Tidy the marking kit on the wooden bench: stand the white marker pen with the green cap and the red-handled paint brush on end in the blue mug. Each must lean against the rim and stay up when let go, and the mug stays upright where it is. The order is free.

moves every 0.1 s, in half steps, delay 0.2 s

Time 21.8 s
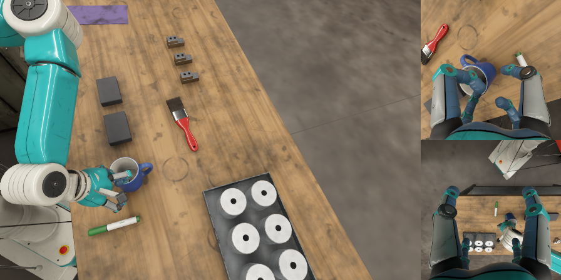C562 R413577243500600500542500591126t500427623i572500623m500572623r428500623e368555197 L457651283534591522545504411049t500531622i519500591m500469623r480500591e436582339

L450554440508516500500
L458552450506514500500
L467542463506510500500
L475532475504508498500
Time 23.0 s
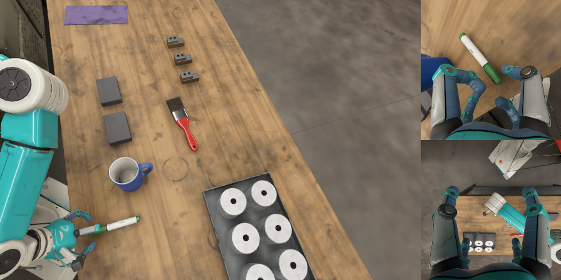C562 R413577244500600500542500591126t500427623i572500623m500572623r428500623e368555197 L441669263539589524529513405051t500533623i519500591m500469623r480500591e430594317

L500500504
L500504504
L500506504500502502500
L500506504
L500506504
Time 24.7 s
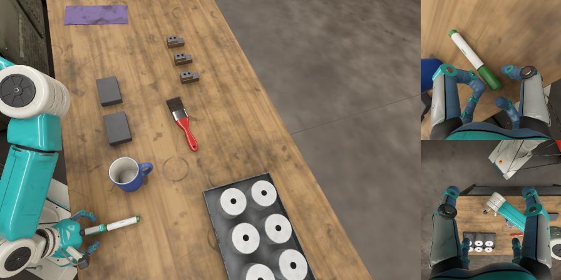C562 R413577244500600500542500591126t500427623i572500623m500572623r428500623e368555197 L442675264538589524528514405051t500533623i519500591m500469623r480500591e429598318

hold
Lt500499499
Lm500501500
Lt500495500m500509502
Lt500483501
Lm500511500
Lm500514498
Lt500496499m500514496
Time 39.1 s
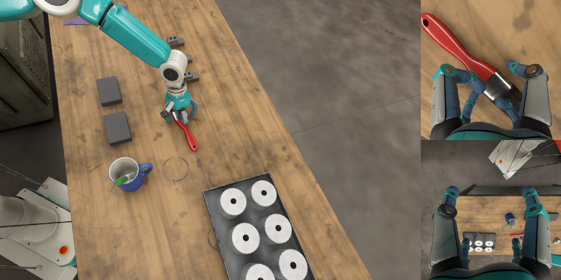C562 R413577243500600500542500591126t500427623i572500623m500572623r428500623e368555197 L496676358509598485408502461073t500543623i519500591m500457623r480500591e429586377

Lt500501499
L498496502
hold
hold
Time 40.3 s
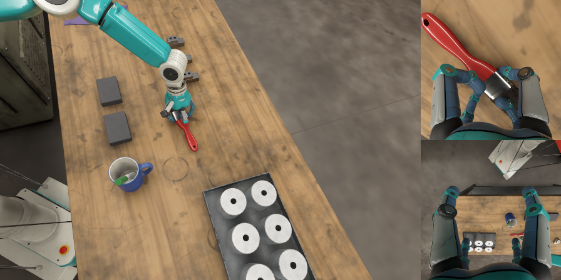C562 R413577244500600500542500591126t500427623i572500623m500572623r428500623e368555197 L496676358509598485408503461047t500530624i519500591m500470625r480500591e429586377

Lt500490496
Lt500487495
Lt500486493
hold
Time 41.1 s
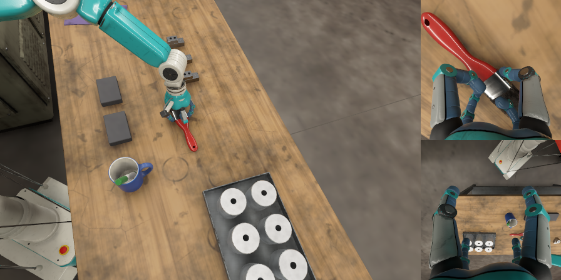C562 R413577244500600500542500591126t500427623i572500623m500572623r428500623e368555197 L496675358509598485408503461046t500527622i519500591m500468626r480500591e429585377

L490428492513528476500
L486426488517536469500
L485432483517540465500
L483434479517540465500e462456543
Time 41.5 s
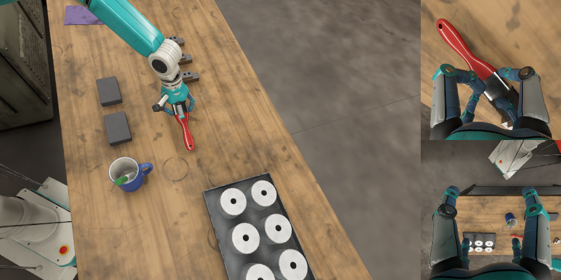C562 R413577244500600500542500591126t500427623i572500623m500572623r428500623e368555197 L494662357522597491404520479046t500526621i519500591m500468626r480500591e425572383

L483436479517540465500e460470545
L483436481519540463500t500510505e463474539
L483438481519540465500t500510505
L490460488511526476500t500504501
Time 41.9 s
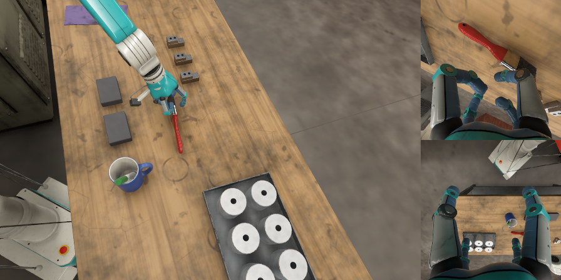C562 R413577244500600500542500591126t500427623i572500623m500572623r428500623e368555197 L491648352546588493412547512023t500519619i519500591m500483622r480500591e416563392

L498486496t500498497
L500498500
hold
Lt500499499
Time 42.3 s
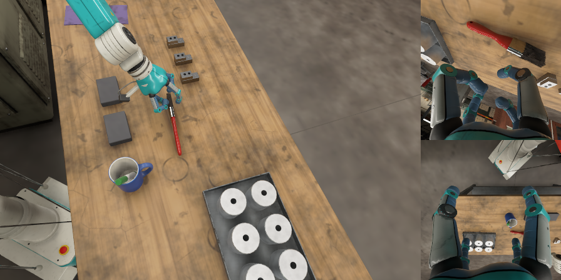C562 R413577244500600500542500591126t500427623i572500623m500572623r428500623e368555197 L490643350554584492420555524026t500523619i519500591m500484622r480500591e413562395

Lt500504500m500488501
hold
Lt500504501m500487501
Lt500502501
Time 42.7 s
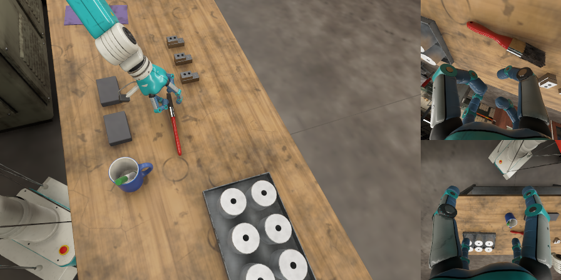C562 R413577244500600500542500591126t500427623i572500623m500572623r428500623e368555197 L490643350554584492420554524036t500525619i519500591m500476623r480500591e413562395

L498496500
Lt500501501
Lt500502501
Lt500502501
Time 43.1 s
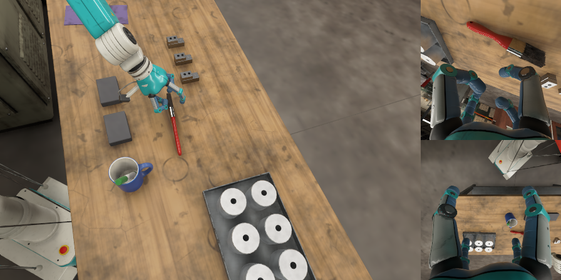C562 R413577244500600500542500591126t500427623i572500623m500572623r428500623e368555197 L490643350554584492420554524045t500527620i519500591m500469623r480500591e413562395

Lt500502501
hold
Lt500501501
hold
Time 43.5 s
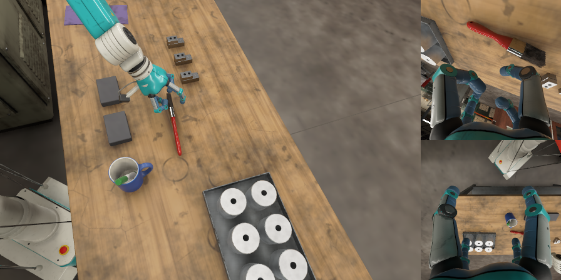C562 R413577244500600500542500591126t500427623i572500623m500572623r428500623e368555197 L490643350554584492420554524047t500530621i519500591m500469623r480500591e413562395

hold
L500504504500494506500
L500514506499486516500t500501500
L500524508499478526500
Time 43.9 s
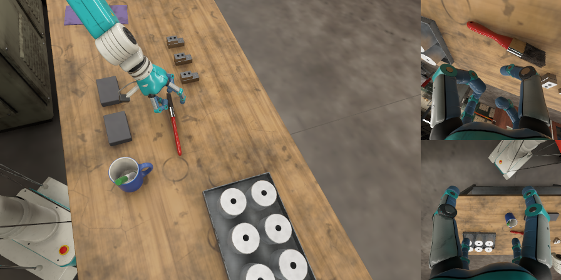C562 R413577244500600500542500591126t500427623i572500623m500572623r428500623e368555197 L490643351553585493418553523048t500530622i519500591m500469623r480500591e414562395

L500530512499472532500t500501501
L500530512499470534500t500501501
L498530512499470534500
L498532512499470534500t500501500
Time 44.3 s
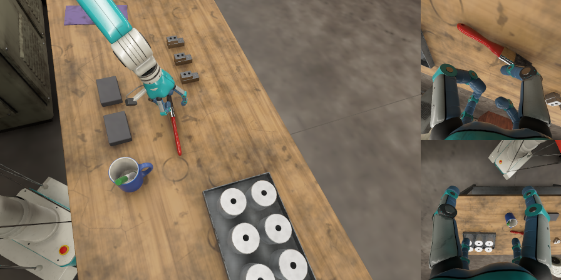C562 R413577244500600500542500591126t500427623i572500623m500572623r428500623e368555197 L490650353533594500406533505049t500532623i519500591m500469623r480500591e420564388

L500532510499470534500t500501500
L500528508499474530500
L500522506499480524500
L498520506499488516500
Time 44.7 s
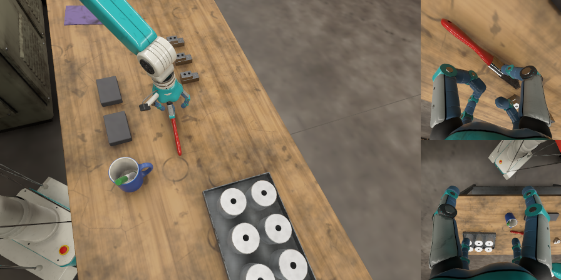C562 R413577244500600500542500591126t500427623i572500623m500572623r428500623e368555197 L490658355508600504402508483051t500533623i519500591m500469623r480500591e427571379

L498518504500494508500
L498512502
L498502502500498500500
hold
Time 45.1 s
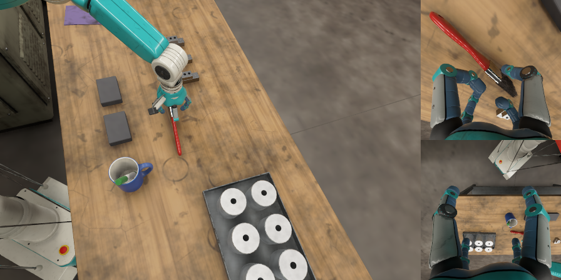C562 R413577244500600500542500591126t500427623i572500623m500572623r428500623e368555197 L490662356499600504403500477051t500533623i519500591m500469623r480500591e429575376

L498496500500500500500
hold
hold
L500506502
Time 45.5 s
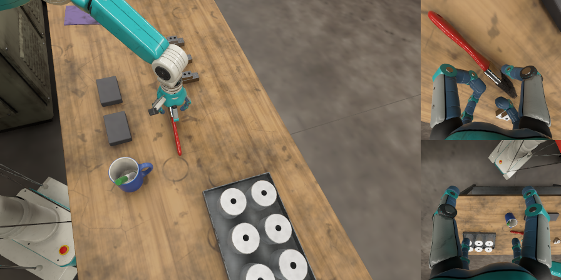C562 R413577244500600500542500591126t500427623i572500623m500572623r428500623e368555197 L490662356499600504403500477051t500533623i519500591m500469623r480500591e429576376

L500514502
L498520502
L498520502
L498518502500502500500
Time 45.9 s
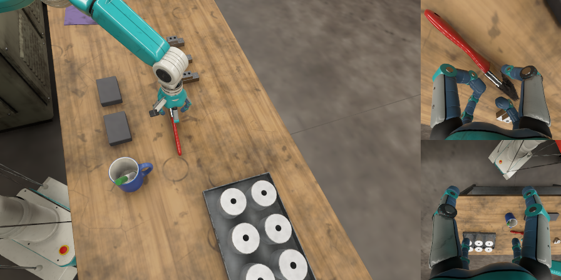C562 R413577244500600500542500591126t500427623i572500623m500572623r428500623e368555197 L490665356499600504403500477051t500533623i519500591m500469623r480500591e429578375

L498516500
L500512500
L500508500e502502492
L498504502
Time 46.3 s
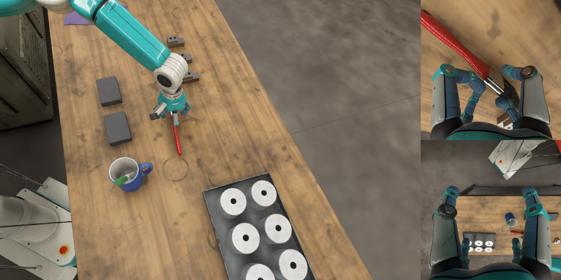C562 R413577244500600500542500591126t500427623i572500623m500572623r428500623e368555197 L490669356499600504403500478051t500533623i519500591m500469623r480500591e430581374

hold
hold
hold
Lt500492500m500509500
Lt500482500m500509502
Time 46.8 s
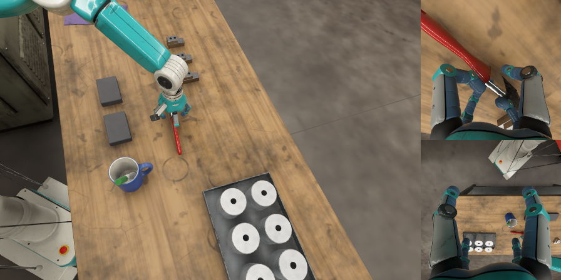C562 R413577244500600500542500591126t500427623i572500623m500572623r428500623e368555197 L490670356499600504403500478051t500533623i519500591m500469623r480500591e430580373

Lm500511501
Lm500513499
Lm500515496
Lt500499500m500515495
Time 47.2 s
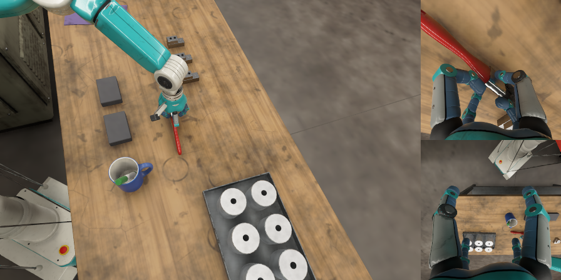C562 R413577244500600500542500591126t500427623i572500623m500572623r428500623e368555197 L490670356499600504403500478022t500516623i519500591m500480625r480500591e430580374

Lt500499500m500515494
Lt500494496m500514494
Lt500493495m500514493
Lm500515492
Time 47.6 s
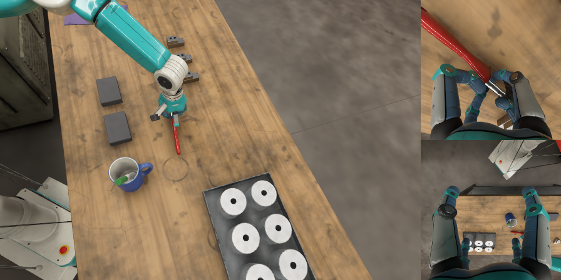C562 R413577244500600500542500591126t500427623i572500623m500572623r428500623e368555197 L490670356499600504403500478012t500517624i519500591m500492622r480500591e430580374

Lt500491494m500515491
Lt500488493
L498494500t500484491
L498480500
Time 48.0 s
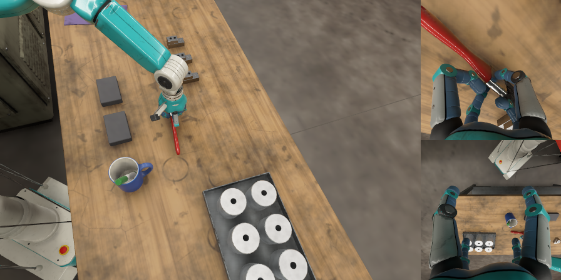C562 R413577244500600500542500591126t500427623i572500623m500572623r428500623e368555197 L490670356499600504403500478011t500518622i519500591m500494621r480500591e430580374

L498464500500502496500
L496448498503512484500
L492438496507524472500
L486440492507532464500
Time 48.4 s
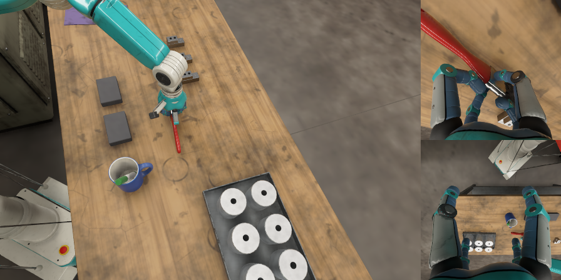C562 R414577244500600500542500591126t500427623i572500623m500572623r428500623e368555197 L490664356504600505402505482010t500516622i519500591m500492622r480500591e428575377

L484446487507536460500
L485448485507536460500
L485450485507536460500e458482551
L485450485508536458500e456490550
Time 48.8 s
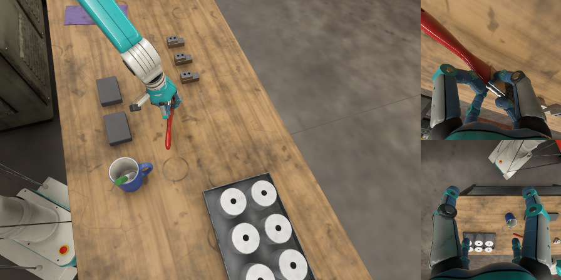C562 R413577244500600500542500591126t500427623i572500623m500572623r428500623e368555197 L488652353534594506406534508010t500516622i519500591m500492622r480500591e420563387

L483450485508536458500
L483450483508536458500
L485450483508536458500
L485452483508536458500
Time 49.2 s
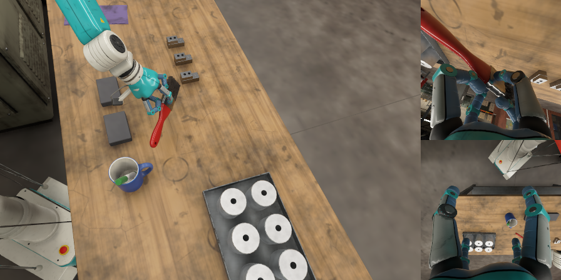C562 R413577244500600500542500591126t500427623i572500623m500572623r428500623e368555197 L485643350559581499423556531010t500516622i519500591m500492622r480500591e413562396

L485452483510536458500
L483452483510536458500t500493497
L481454481508536458500t500488493
L479458477508538456500t500483490
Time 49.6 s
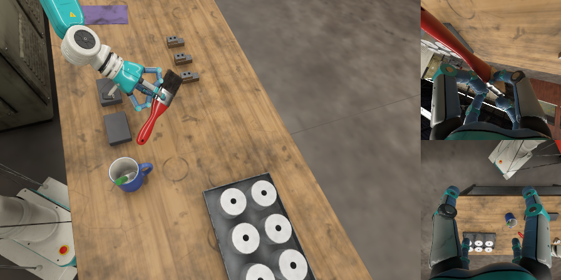C562 R413577244500600500542500591126t500427623i572500623m500572623r428500623e368555197 L482631345581556482460574554011t500516622i519500591m500492622r480500591e402563406

L479462473508538458500t500481489
L475466471508536458500t500479487
L473470467508536458500t500479487
L471474465510536456500
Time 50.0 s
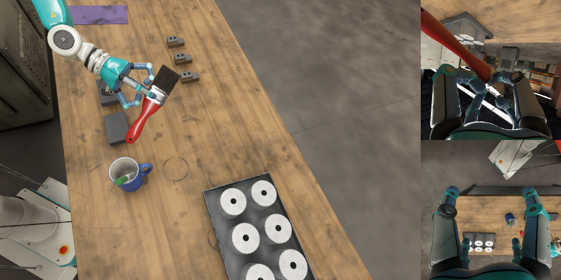C562 R413577244500600500542500591126t500427623i572500623m500572623r428500623e368555197 L477623339587531461501577563010t500512621i519500591m500489624r480500591e397565410

L469480463510538456500
L469486461508538458500
L469490461508536458500
L467494461508536458500
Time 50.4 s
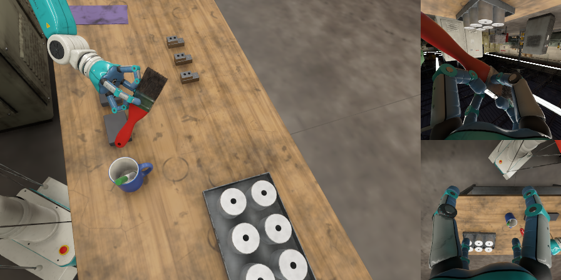C562 R413577244500600500542500591126t500427623i572500623m500572623r428500623e368555197 L471618331579507439542566562010t500509620i519500591m500485625r480500591e398567410

L467496461508538458500e531512483
L469496459508538458500e537512475
L471496459508536458500e533514479
L473498465507532464500e525514485
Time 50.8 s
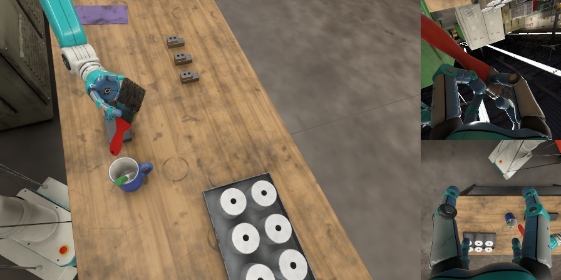C562 R413577244500600500542500591126t500427623i572500623m500572623r428500623e368555197 L463617322558489419576544549010t500508619i519500591m500485625r480500591e405570406

L477498473507526470500e523510483
L481496479505520476500
L487496484503514482500
L492496492
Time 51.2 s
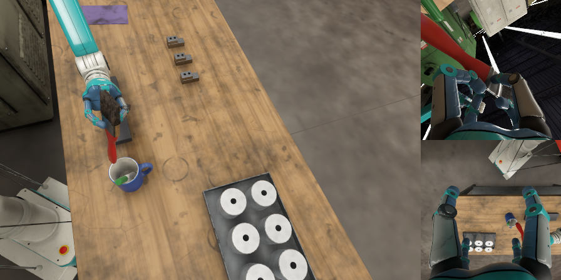C562 R413577244500600500542500591126t500427623i572500623m500572623r428500623e368555197 L459617315539483409591524534010t500508619i519500591m500485625r480500591e409572403

L498496498500502498500
L498496502
hold
hold
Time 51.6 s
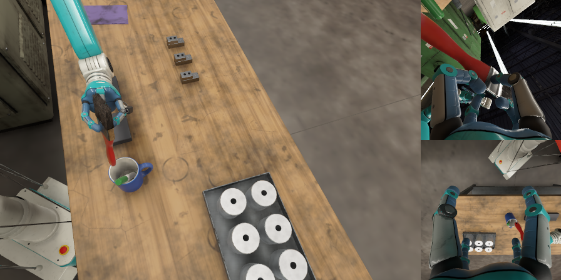C562 R413577244500600500542500591126t500427623i572500623m500572623r428500623e368555197 L457617314533481408594518530010t500508619i519500591m500485625r480500591e410573402

hold
L504510498498500496500
L508526494498500494500
L506540494498500496500
L500548496
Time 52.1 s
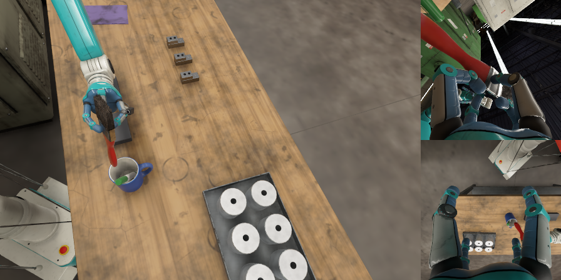C562 R413577244500600500542500591126t500427623i572500623m500572623r428500623e368555197 L458620313533480408594516530010t500508619i519500591m500485625r480500591e413575400

L496552496
L496552496500498500500
L496554496
L496552498
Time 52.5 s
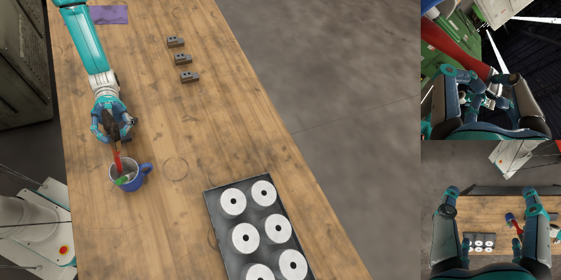C562 R413577244500600500542500591126t500427623i572500623m500572623r428500623e368555197 L458632312533479408594516530010t500508619i519500591m500485625r480500591e418583395

L498544498
L498534498e515526479
L498522498
L498512498
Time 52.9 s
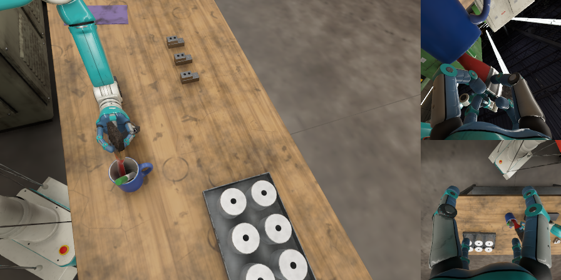C562 R413577244500600500542500591126t500427623i572500623m500572623r428500623e368555197 L458642311533479408594516530010t500508619i519500591m500485625r480500591e421590391

L498506500
hold
hold
hold
